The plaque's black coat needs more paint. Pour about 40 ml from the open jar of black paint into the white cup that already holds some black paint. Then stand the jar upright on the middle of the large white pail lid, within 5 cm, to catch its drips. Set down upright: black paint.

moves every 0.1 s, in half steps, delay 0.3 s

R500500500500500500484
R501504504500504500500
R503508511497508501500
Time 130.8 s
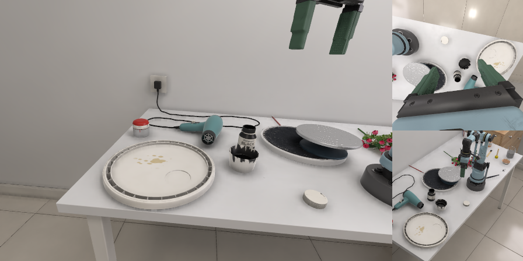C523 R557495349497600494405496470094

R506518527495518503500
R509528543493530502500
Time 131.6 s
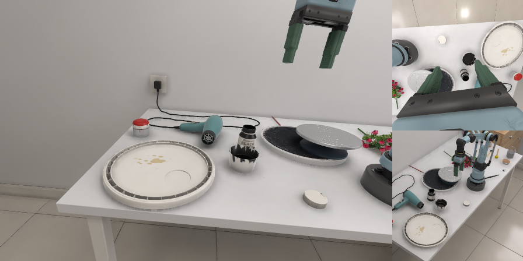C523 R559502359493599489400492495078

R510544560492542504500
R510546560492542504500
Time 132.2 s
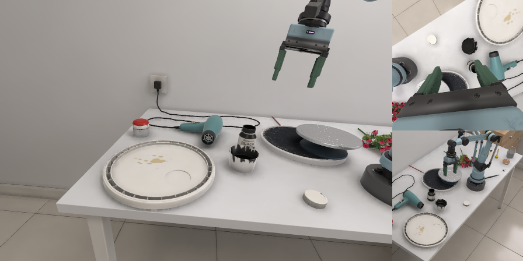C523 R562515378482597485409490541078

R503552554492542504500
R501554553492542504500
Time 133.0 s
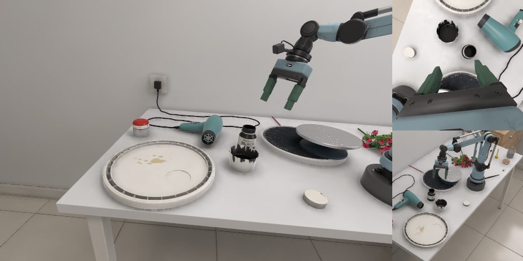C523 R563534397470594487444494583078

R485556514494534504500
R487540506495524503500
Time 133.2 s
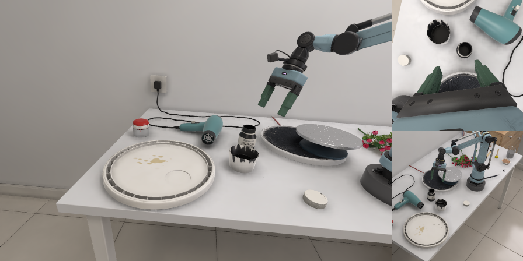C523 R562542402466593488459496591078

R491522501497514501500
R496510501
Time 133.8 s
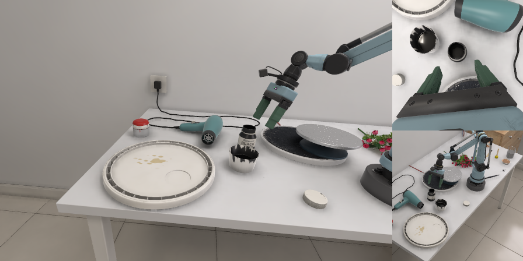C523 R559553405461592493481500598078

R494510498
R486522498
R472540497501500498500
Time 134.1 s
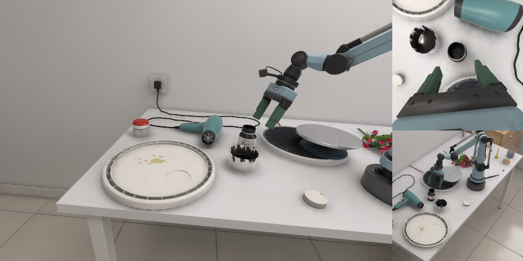C523 R559553405461592493481500598078

R460554495
R453562495
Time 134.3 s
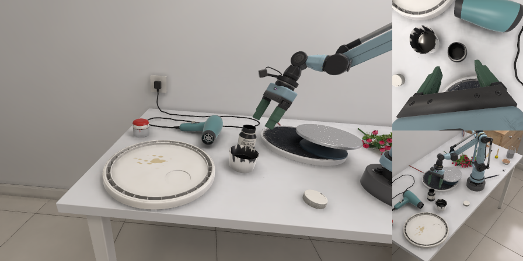C523 R559553405461592493481500598078

R454562493
R464554494
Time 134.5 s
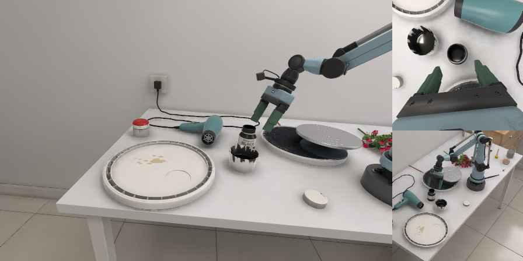C523 R556557404462592493481500598078

R475542494
R484532497
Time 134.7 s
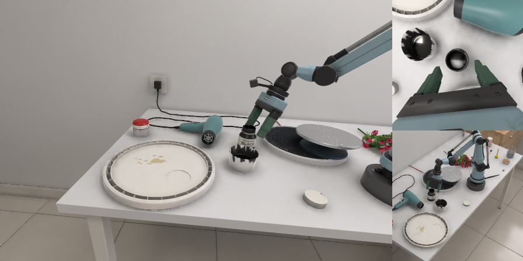C523 R553561404462592493481500598078

R489524496
hold
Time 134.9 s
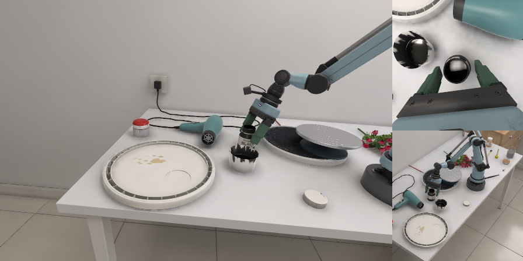C523 R548568403462592493481500598078

R498504499
R499500502500500500460
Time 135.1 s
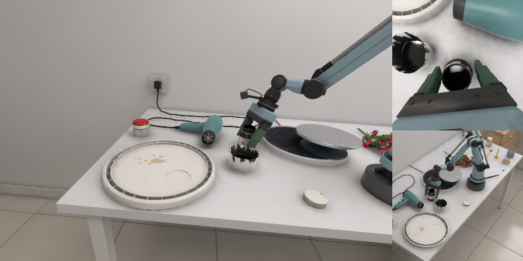C523 R546571403462592493481500598078

R499500502500500500460
R500500500500500500460
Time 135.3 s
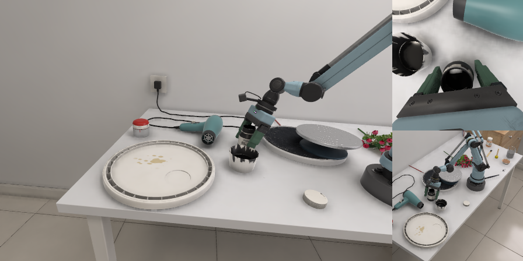C523 R545573403462592493481500598078

hold
hold
R500500500500500500460
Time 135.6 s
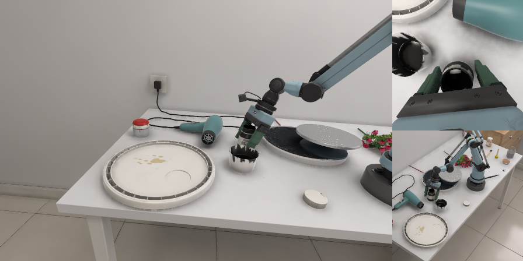C523 R545573403462592493481500598078

R500500500500500500490
R500500500500500500490
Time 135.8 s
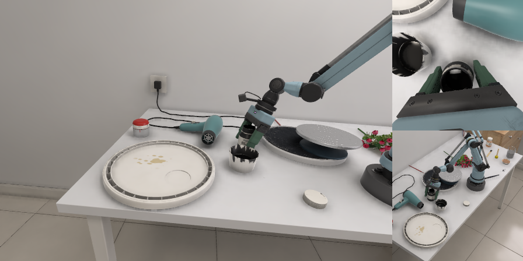C523 R545573403462592493481500598065

R500500500500500500490
hold
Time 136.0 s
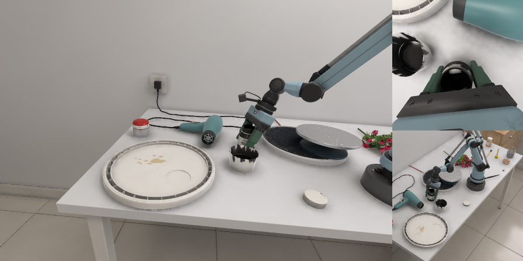C523 R545573403462592493481500598061

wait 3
R500488500
R500476500500496500500
R499456496500484500500
R499440489500472500500
R499432477497464501500
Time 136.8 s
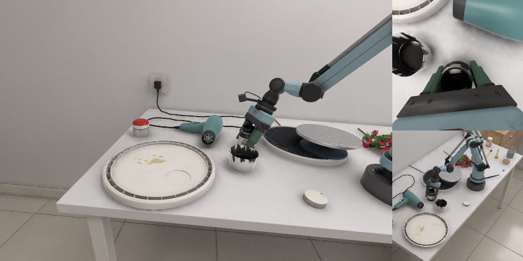C523 R545573403462592493481500598061

R496434461497460501500
R493452443499458502500
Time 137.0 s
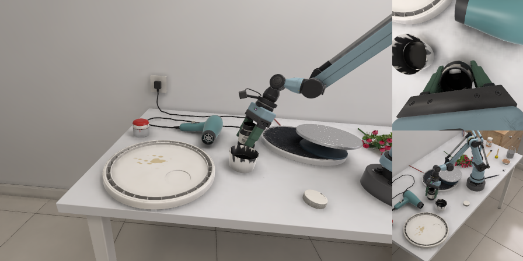C523 R545569402463592491477500597061

R490468427500456500500
R492488424500460500500
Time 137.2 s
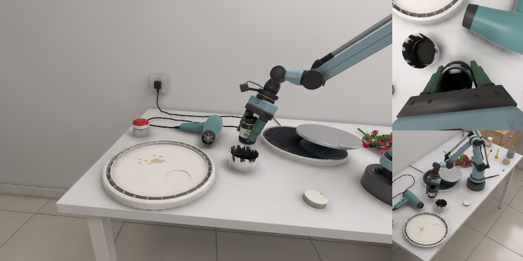C523 R545563401464592487466500594061

R492498428498464499500
R493504443500476500500
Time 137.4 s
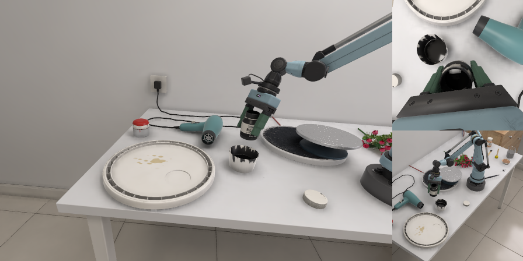C523 R545558397465592483457501590061

R494504462500488500500
R498502480500496500500
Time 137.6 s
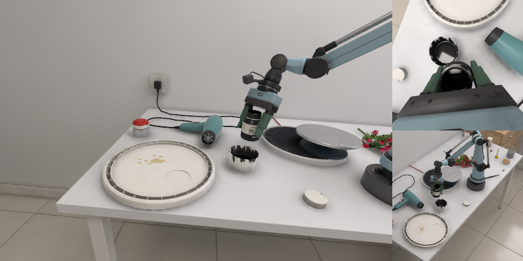C523 R544556388469592477442500581061

hold
hold
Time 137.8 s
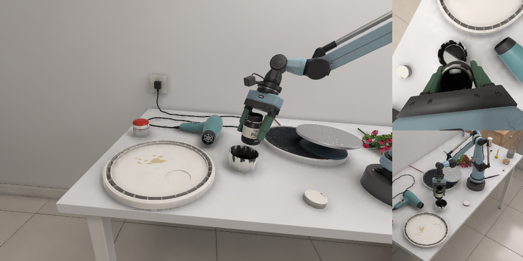C523 R543556382471592474434500575061

hold
R504498506506496494500
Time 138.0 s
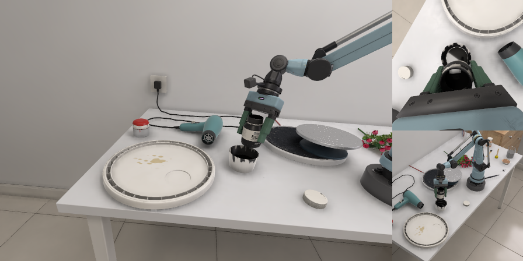C523 R543557380471592474433500574061

R507498511513492485500
R511498516521486480500
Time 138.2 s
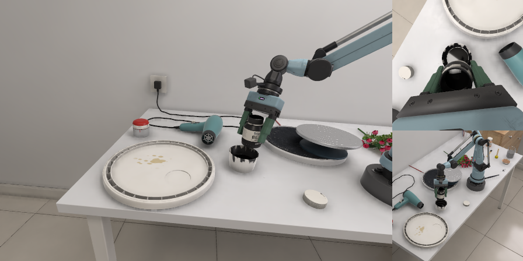C523 R543557380471592474433500574061

R514498521525482477500
R513498523526478477500
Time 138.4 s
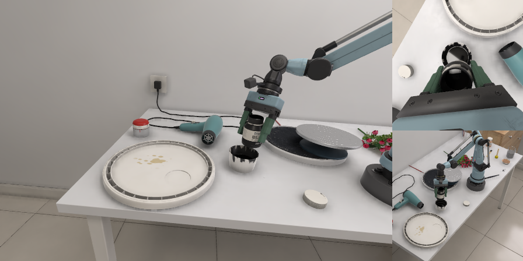C523 R543557380473593474432500574061

R510498522526474477500
R506504521528474480500
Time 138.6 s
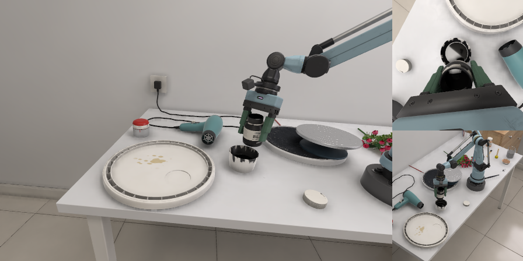C523 R544557382480596480429500571061

R502510520528474480500
R498516518529474482500
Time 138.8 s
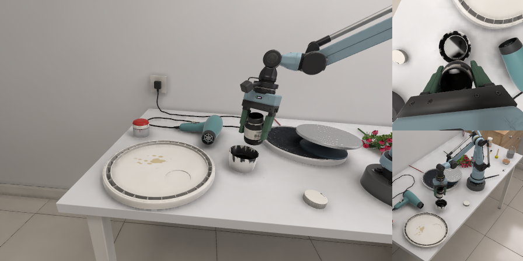C523 R546557384491599489423500564061

R496518518529474482500
R495516515530474485500
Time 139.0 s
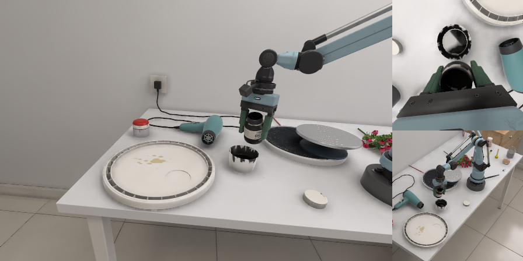C523 R546557386498600497418500557061

R492514512532476485500
R490508505534478486500
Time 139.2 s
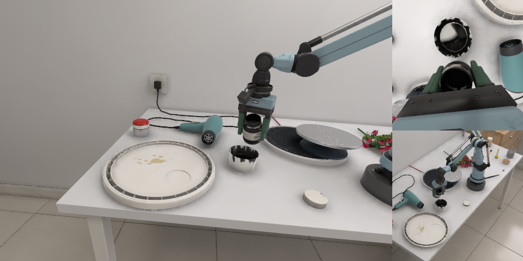C523 R546559388504600507413500549061

R488504498536482487500
R489500494538488487500
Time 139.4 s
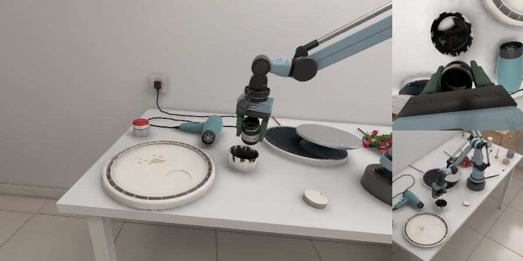C523 R545560390508598518409500542061

R494498494539492485500
R497496497539496485500
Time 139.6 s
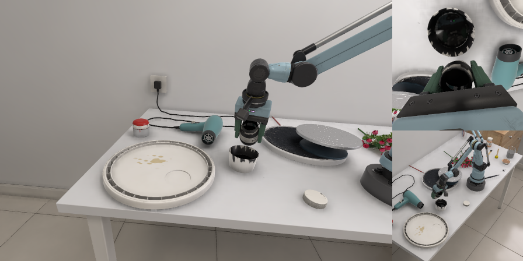C523 R544561390511595529406500535061

R500496500538500487500
R501496504535500488500
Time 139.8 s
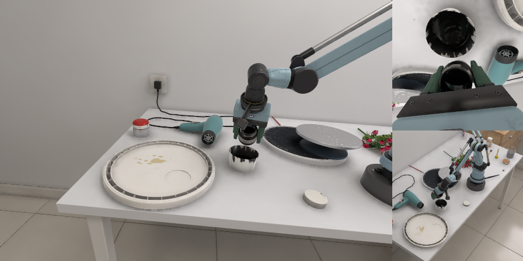C523 R543561389514590542405500532061

R503496505533500490500
R502494507530500491500
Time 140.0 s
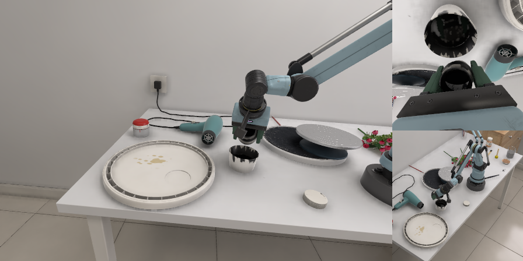C523 R543561389517583553405500531061

R503494505528500490500
R501492504526500492500
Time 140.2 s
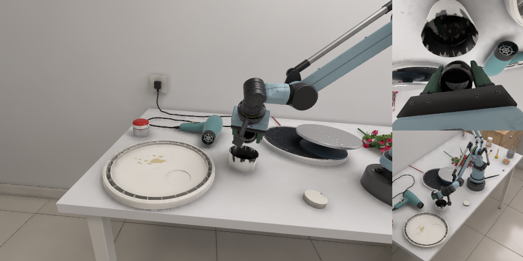C523 R543561390520576562405500531061

R501490503523500493500
R499492502514500496500
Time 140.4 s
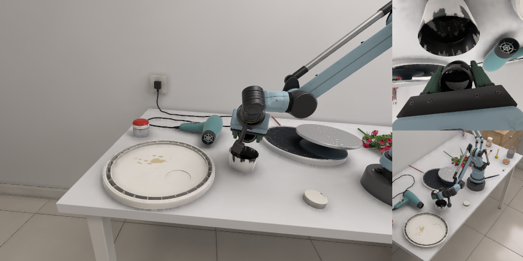C523 R544560390522570568405500531061

R500496500
hold
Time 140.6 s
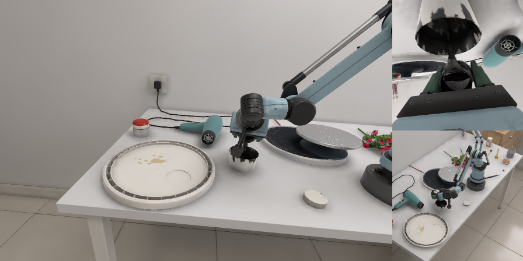C523 R544560391524562575405500531061

hold
hold
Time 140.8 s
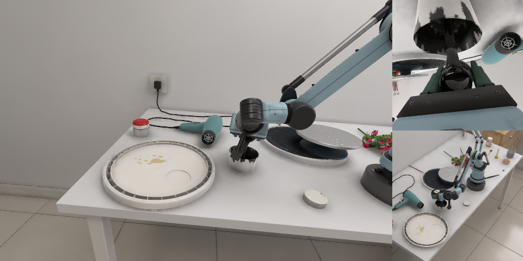C523 R544559391525558577405500531061

hold
hold
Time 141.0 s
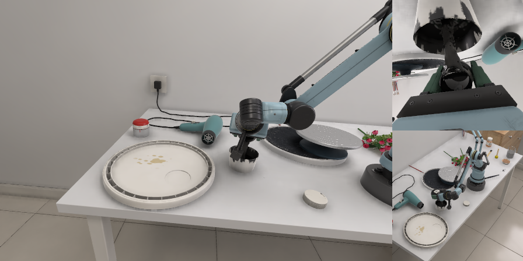C523 R544559391525558577405500531061

hold
hold
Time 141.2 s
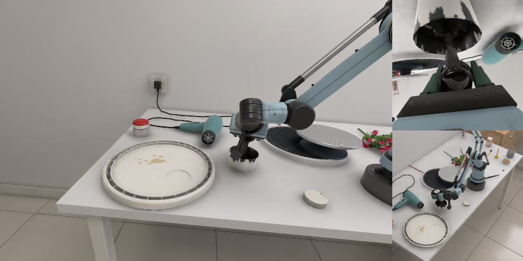C523 R544559391525558577405500531061

hold
hold
